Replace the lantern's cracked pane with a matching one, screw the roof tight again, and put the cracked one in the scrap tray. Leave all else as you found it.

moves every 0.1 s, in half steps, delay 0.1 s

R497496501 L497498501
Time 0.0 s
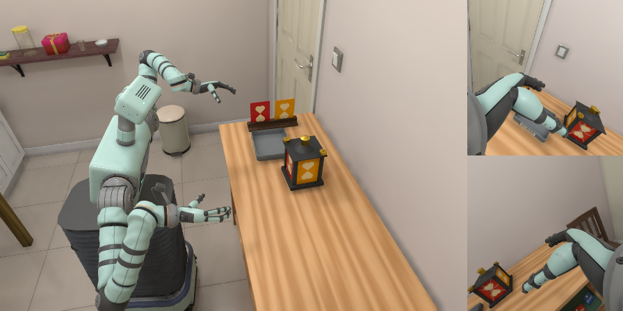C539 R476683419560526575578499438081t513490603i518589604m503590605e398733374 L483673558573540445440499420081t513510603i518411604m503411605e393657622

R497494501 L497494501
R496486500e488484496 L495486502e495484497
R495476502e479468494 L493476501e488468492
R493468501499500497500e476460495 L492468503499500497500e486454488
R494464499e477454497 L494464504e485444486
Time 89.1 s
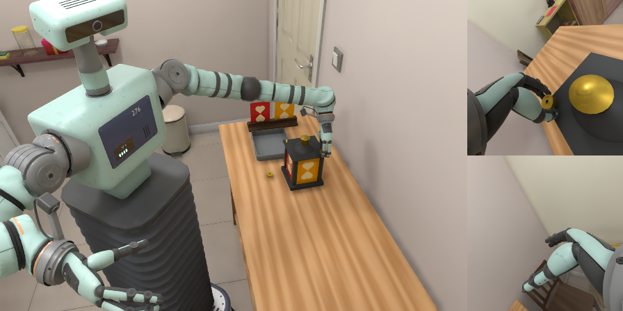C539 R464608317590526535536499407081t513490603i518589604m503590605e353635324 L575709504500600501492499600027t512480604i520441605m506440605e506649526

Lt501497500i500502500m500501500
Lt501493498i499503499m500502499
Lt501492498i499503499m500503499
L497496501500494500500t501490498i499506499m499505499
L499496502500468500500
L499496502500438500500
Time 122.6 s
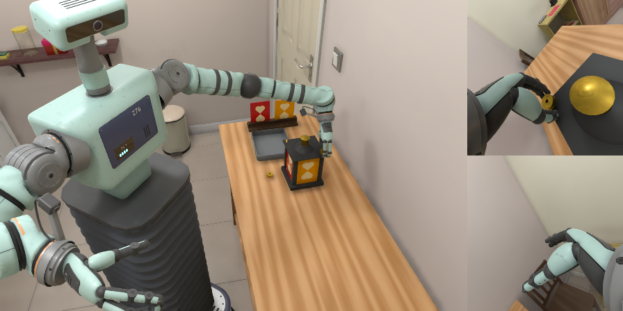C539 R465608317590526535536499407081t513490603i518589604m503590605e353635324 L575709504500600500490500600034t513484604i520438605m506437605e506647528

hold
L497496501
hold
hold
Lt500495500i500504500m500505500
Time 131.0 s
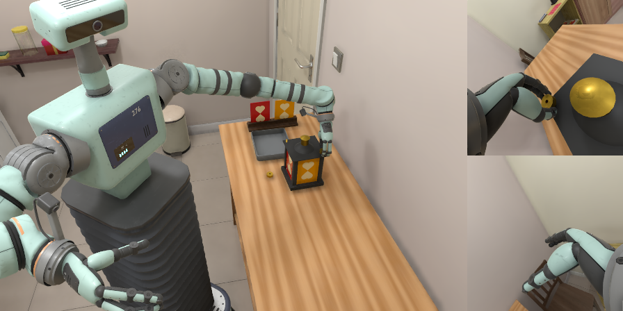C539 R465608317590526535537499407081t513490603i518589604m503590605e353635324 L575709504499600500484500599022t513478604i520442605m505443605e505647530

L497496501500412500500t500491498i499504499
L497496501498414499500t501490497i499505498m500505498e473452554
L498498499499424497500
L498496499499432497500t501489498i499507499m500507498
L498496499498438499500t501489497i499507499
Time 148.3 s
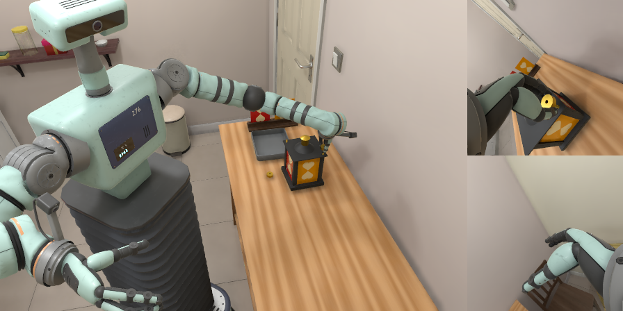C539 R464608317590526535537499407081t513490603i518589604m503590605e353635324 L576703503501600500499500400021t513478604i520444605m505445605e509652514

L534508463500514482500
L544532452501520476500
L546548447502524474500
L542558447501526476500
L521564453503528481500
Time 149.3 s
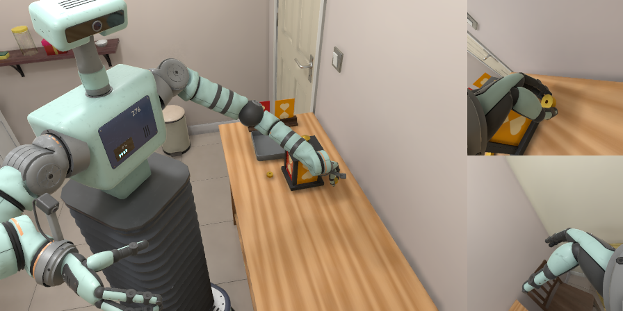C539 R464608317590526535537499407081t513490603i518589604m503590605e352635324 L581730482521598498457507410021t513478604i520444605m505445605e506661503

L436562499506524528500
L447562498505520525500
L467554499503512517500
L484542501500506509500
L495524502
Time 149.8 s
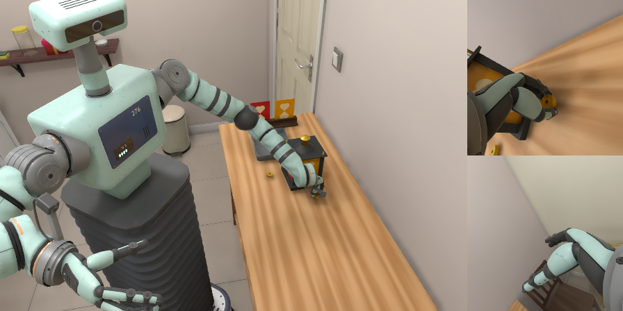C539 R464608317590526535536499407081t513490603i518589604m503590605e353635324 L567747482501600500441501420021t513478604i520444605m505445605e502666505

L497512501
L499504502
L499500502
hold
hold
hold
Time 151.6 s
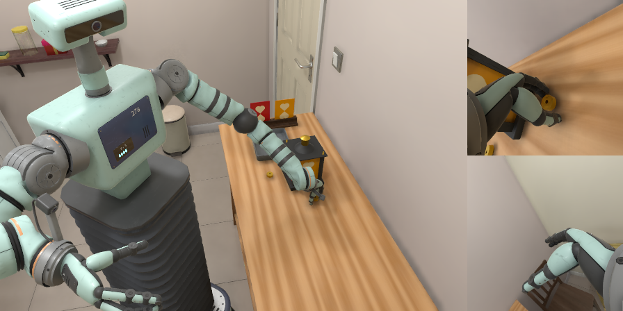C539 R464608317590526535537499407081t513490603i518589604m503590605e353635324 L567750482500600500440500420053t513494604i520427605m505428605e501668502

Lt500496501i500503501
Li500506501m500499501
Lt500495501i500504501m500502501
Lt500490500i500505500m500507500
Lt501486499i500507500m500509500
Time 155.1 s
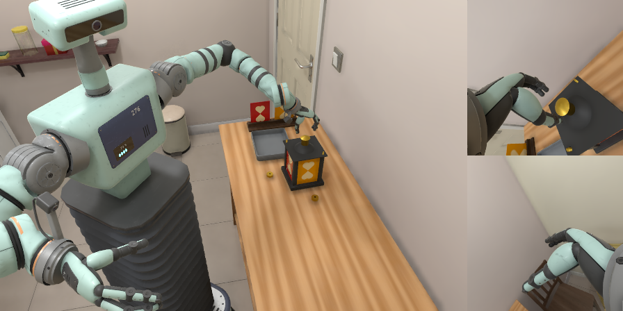C539 R464607318590526535537499407081t513490603i518589604m503590605e353635324 L559691515504599511402506481052t512493605i520428605m506428605e484628558

L500504500500504500500
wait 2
L497496501
hold
L497502501
L498512499
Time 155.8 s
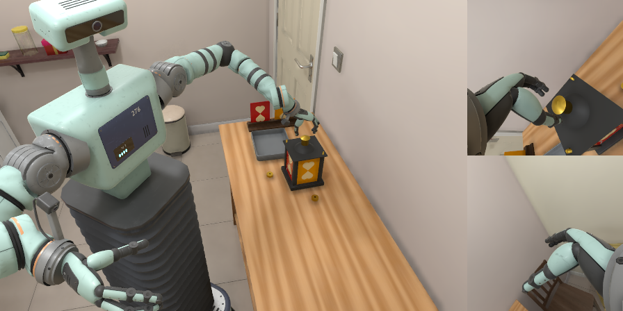C539 R464608317590526535537499407081t513490603i518589604m503590605e353635324 L559693515505599512401507485052t512493605i520428605m506428605e484628559

L498520499
L498522499
L498520499
L499514502
L499510502
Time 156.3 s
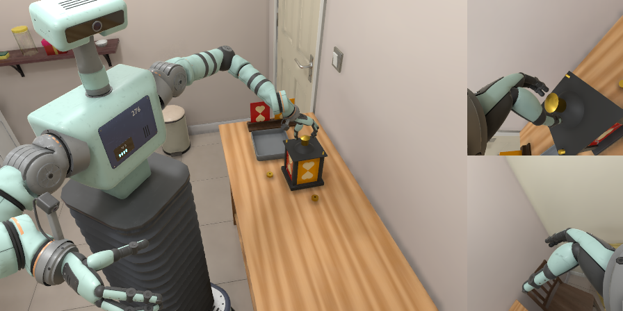C539 R464608317590526535537499407081t513490603i518589604m503590605e353635324 L559699515505599512401507485052t512493605i520428605m506428605e484633558

L498506499498498499500
hold
hold
hold
Lt500495500i500505500m500506500
Lt500490500i500511500m500511500
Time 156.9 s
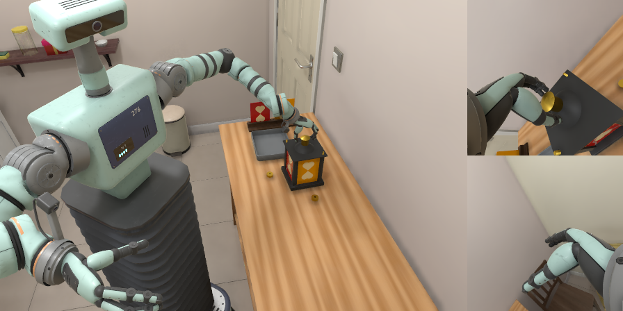C539 R464608317590526535537499407081t513490603i518589604m503590605e353635324 L559701515505599511401507484052t512493605i520428605m506428605e483635558

Lt500489500i500512500m500512500
Lt500489500i500512500m500512500
Lt500491500i500505500m500505500
Lt500495500i500501500m500505500
Lt500498499i500502499m500501499
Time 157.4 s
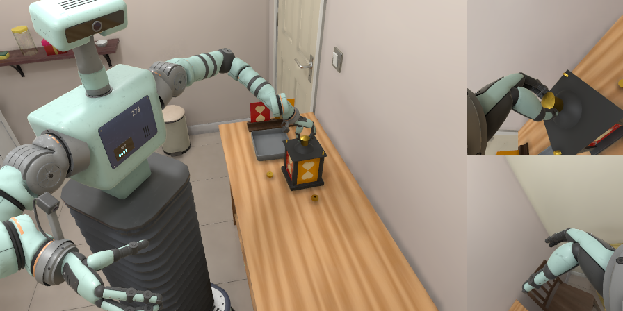C539 R464608317590526535537499407081t513490603i518589604m503590605e353635324 L559701515505599511401507484026t512480605i520441606m506443606e483635558

Lt501494498i500505499m500503499
Lt501492498i500506499m500504499
hold
Lt501492498i499505499m499504499
Lt501491498
L497494501i499505499
L497488501i499506499
L497482501m500504498
L497476501
L497474501t501490498
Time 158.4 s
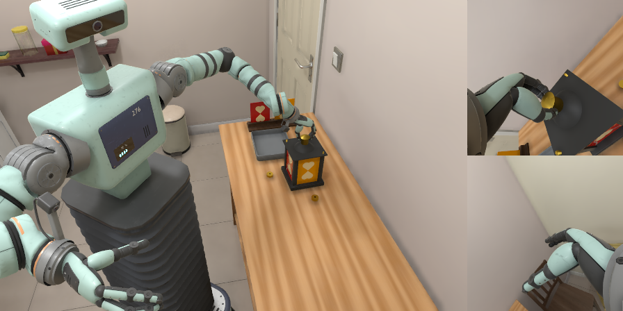C539 R464608317590526535537499407081t513490603i518589604m503590605e353635324 L559699515505599511401507485024t513480604i520442606m505444605e483634558

L498476499m500504499
L498482499t501488497i499507498m500505498
L497486501
L499490502
hold
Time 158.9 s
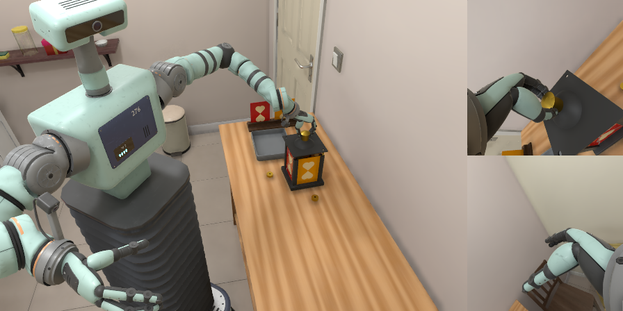C539 R464608317590526535537499407081t513490603i518589604m503590605e353635324 L559695515505599511401507484023t513479604i520443605m505444605e484630559

hold
hold
L491482496500502500500
L481468488
L461466474500504500500
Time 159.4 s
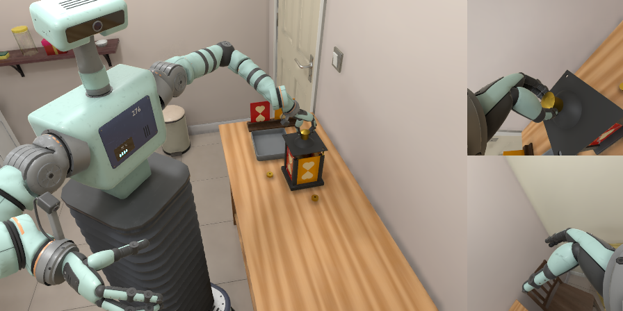C539 R464608317590526535537499407081t513490603i518589604m503590605e353635324 L558692515505599511401507485023t513479604i520443605m505444605e483629559

L444474459500506500500
L433486451500508500500
L429494449500508500500
L429498449500508500500
L429498449500508500500
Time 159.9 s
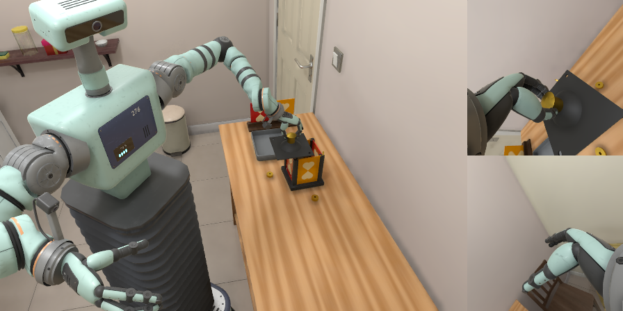C539 R464608317590526535537499407081t513490603i518589604m503590605e353635324 L542689503506599511401507491023t513479604i520443605m505444605e482624560

L429498449499510502500
L433504451499510502500
L441522457500510500500t500489498
L452544465500510500500
L465562476499510502500
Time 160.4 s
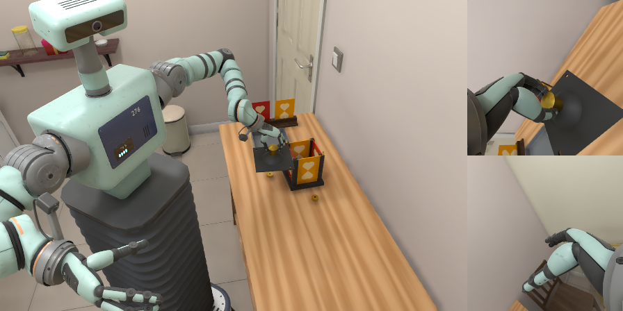C539 R464608317590526535537499407081t513490603i518589604m503590605e353635324 L524693490508599510400508501023t513480604i520443605m505444605e483635558

L475574483499510502500
L483580489500510500500e482550491
L487582494498508499500e483542489
L490582497498508499500e483538489
L492582498500508500500e486536488
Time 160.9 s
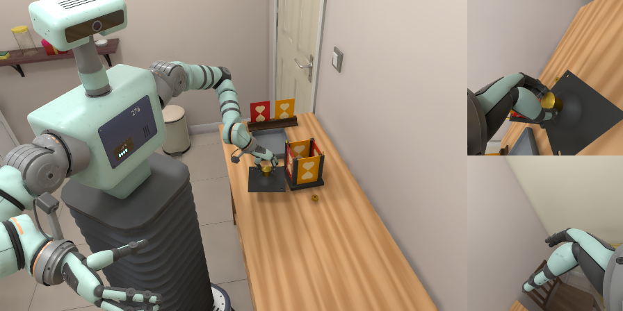C539 R464608317590526535537499407081t513490603i518589604m503590605e353635324 L519715486508599509401508509023t512480605i520443605m505444605e478651555

L494582499499508502500e489534486
L496576498497508501500e489532486
L498564499e492528485
L497548501500502500500
L499528502
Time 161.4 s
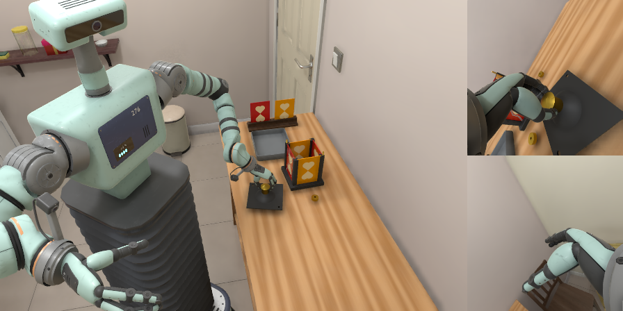C539 R464608317590526535537499407081t513490603i518589604m503590605e353635324 L518737485509599508401507515023t512480605i520443605m505444605e475661551

L499512502
L499504502
L500502500
hold
hold
Lt501491498i499505499m500503499
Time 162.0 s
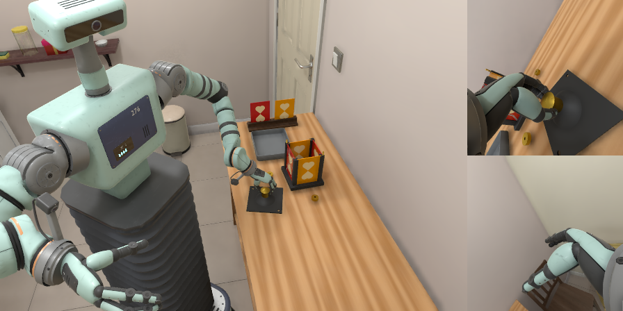C539 R464608317590526535537499407081t513490603i518589604m503590605e353635324 L518740485509599509401507516025t512480605i520442605m505444605e474664549

L499498502t500497500i500502500m500501500
Lt500501500i500499500m500499500
Lt500501500i500499500m500499500
Lt500502500i500498500m500498500
Lt500502500i500498500m500498500
Lt500505500i500495500m500494500
L500498500t501510500i500489500m500489500
Lt501510500i500489500m500488500
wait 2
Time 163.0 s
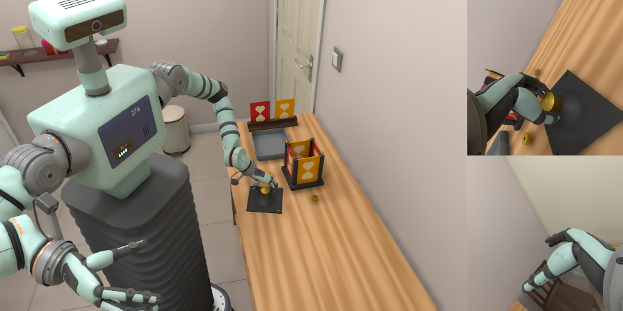C539 R464608317590526535537499407081t513490603i518589604m503590605e353635324 L518740485509599509401507516045t512490605i520431606m505432605e474664549

Lm500498500
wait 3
L499496502
L499494502
L500482500
L500466500
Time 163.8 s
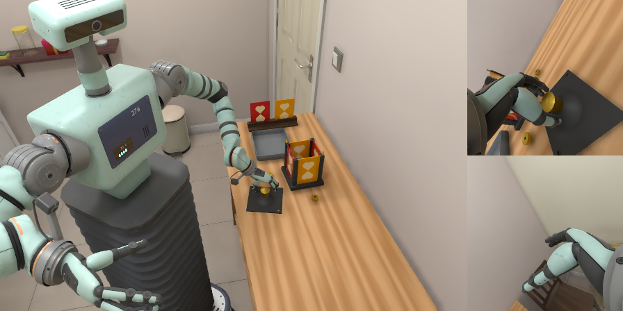C539 R464608317590526535537499407081t513490603i518589604m503590605e353635324 L518740485509599509401507516052t513493605i520428605m505428605e474663550

L499454502
L501444503498496499500
L507430508496486498500e507470517
L514420516494478499500e509464518
L529424532492474498500e507454521
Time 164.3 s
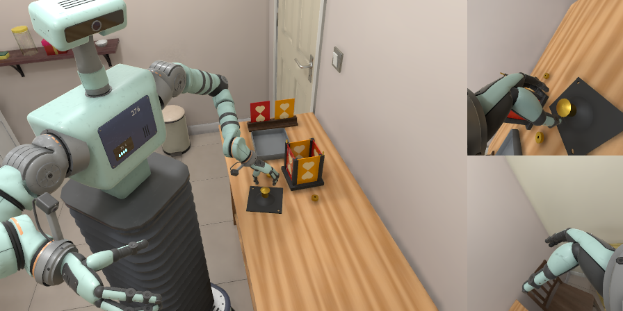C539 R464608317590526535537499407081t513490603i518589604m503590605e353635324 L519726486509599507401508511052t513493605i520428605m505428605e475657553

L544436546492474498500
L557450557494480499500
L563460562496484498500
L564462565496488498500
L562464564498492499500
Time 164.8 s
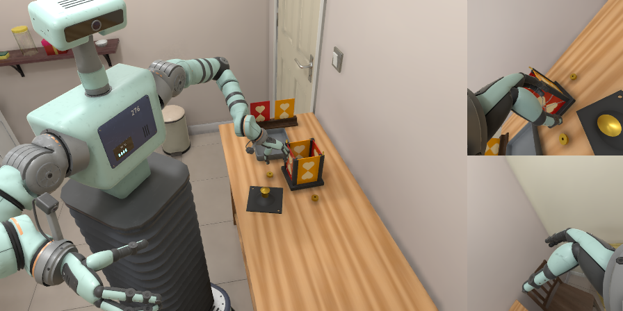C539 R464608317590526535537499407081t513490603i518589604m503590605e353635324 L531711498509600503401509489052t513493605i520428605m505428605e477642559

L555476556e510442507
L545490545
L528504529
L511514514
L502514505
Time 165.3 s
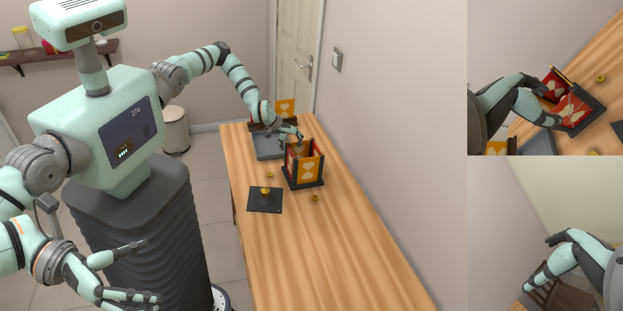C539 R464608317590526535537499407081t513490603i518589604m503590605e353635324 L545707512509600502401509486052t513493605i520428605m505428605e479629561

L501506503
hold
hold
L498508499498500499500t500498500i500503500m500503500
L498518499t500492500i500508500m500508500
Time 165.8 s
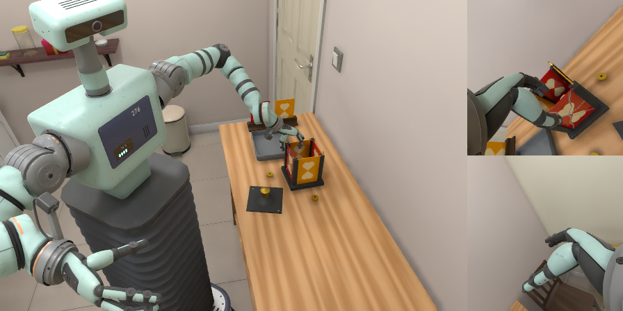C539 R464608317590526535537499407081t513490603i518589604m503590605e353635324 L545709513509600502401509486052t513493605i520428605m505428605e479631561

L499524502t500489500i500512500m500512500
L499528502t500489500i500512500m500512500
L499528502t500494500i500505500m500505500
L500526500t500496500i500503500m500504500
L498520499t500499500i500502500m500501500
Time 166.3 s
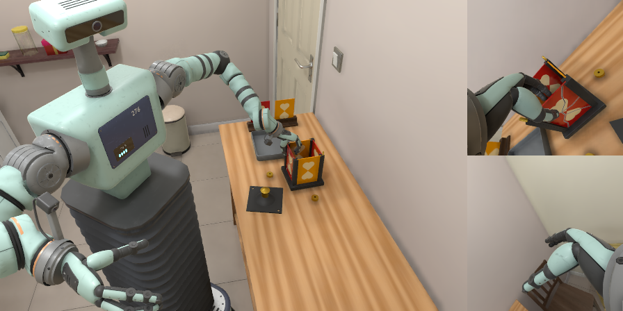C539 R464608317590526535537499407081t513490603i518589604m503590605e353635324 L545716513509600501401509486028t513482605i520441606m505441605e478638560

L498512499t500495498i500504499m500503499
L499506502t500497500i500502500m500501500
L499504502t500499500i500499500
hold
Li500499500
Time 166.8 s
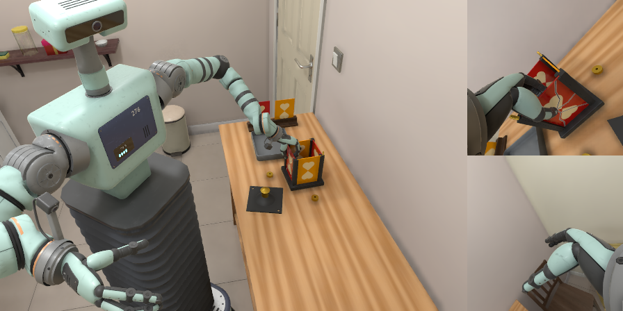C539 R464608317590526535537499407081t513490603i518589604m503590605e353635324 L545720513509600501401509486022t513478604i520444605m505443605e477642560

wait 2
Lt500495500i500505500m500505500
hold
Lt500495500i500505500m500505500
Lt500495500i500505500m500505500
Lt500496500i500505500m500505500
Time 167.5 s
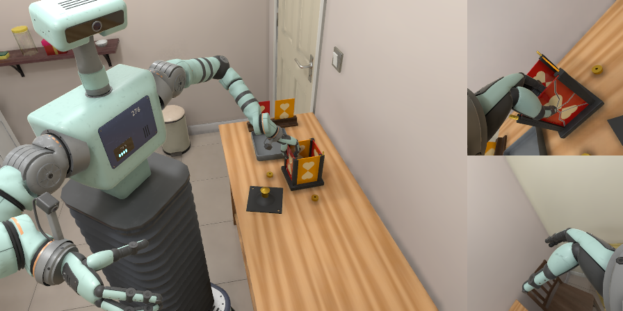C539 R464608317590526535537499407081t513490603i518589604m503590605e353635324 L545720513509600501401509486014t513474605i520447605m505448605e477642560

Lt500495500i500506500m500505500
Lt500495500i500506500m500505500
Lt500495500i500506500m500505500
Lt500495500m500505500
Lt500493497i498505498m500503498
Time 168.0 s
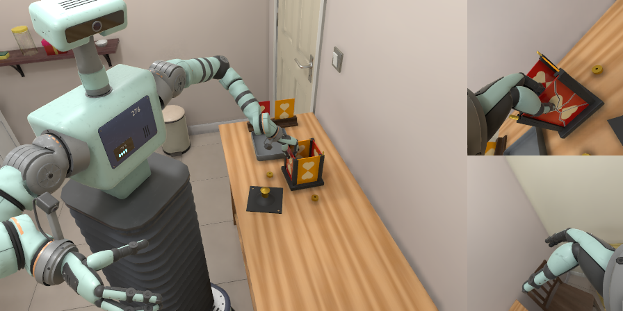C539 R464608317590526535537499407081t513490603i518589604m503590605e353635324 L545720513509600501401509486001t513468605i521454606m505455606e477642560

Lt502478489i496512494m499510493
Lt505466479i495518490m499516489
L498492499t506464476i495520489m499517488
L498482499
L499472502t506465477i495520489m499517489
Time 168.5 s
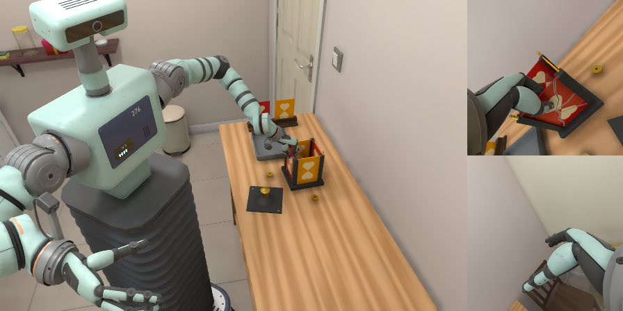C539 R464608317590526535537499407081t513490603i518589604m503590605e353635324 L545720513509600501401509486000t513465604i519456605m504456605e477642560

L497460501
L498448499e508454506
L498438499e511440505
L498432499e508430506
L498430499
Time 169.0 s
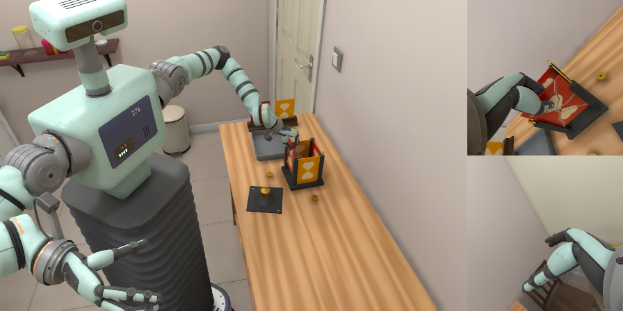C539 R464608317590526535537499407081t513490603i518589604m503590605e353635324 L545709513509600501402510486000t513465604i520456605m505456605e479631561

L500430500
L499432502
L499430502500500500500
L498430499
L498440499
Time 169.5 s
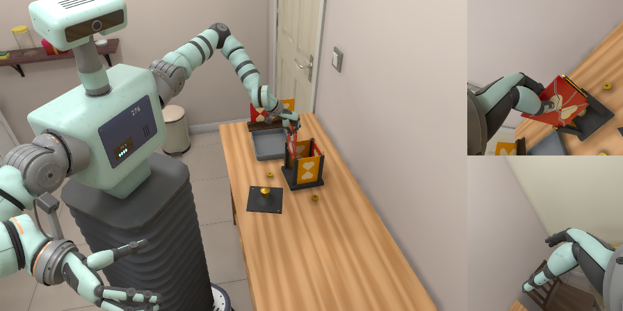C539 R464608317590526535537499407081t513490603i518589604m503590605e353635324 L545690513510600501402510486000t513465604i520456605m505456605e480609560

L498454499
L500468500
L499482502
L499492502
hold
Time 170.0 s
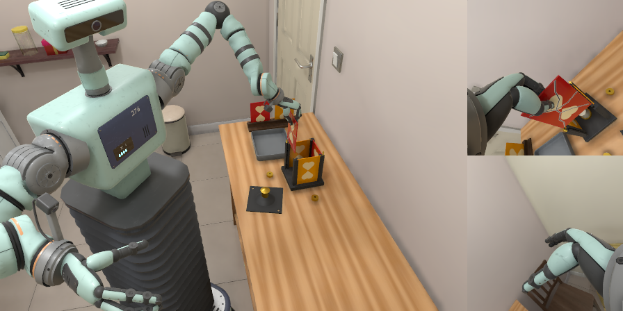C539 R464608317590526535536499407081t513490603i518589604m503590605e353635324 L545679512509600501402510486000t513465604i520456605m506456605e481591553

hold
hold
hold
hold
L504494500500498500500
L512492499499496502500
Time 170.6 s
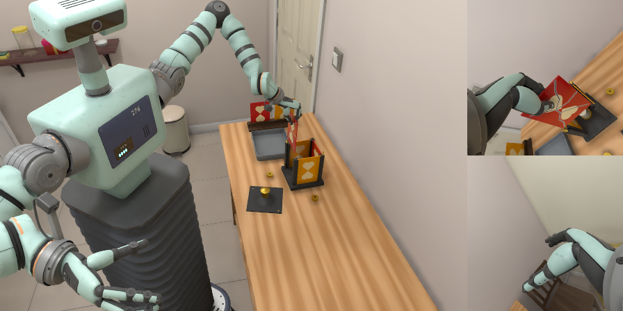C539 R464608317590526535537499407081t513490603i518589604m503590605e353635324 L545679513509600501402510486000t513465604i520456605m506456605e481590553

L520490501499494502500
L528486503498490504500
L534484503499486506500
L539480506498482508500e508580520
L543478512497478510500e516554504
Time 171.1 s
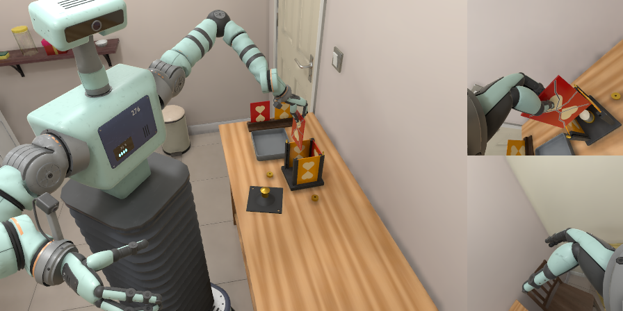C539 R464608317590526535537499407081t513490603i518589604m503590605e353635324 L552677513506600501403506477000t513465604i520456605m506456605e481603558

L551474528496468512500
L561470557492448516500e532560485
L555480596488426521500e530564484
L530508624483416521500e514580489
L498534631481420515500e495596497
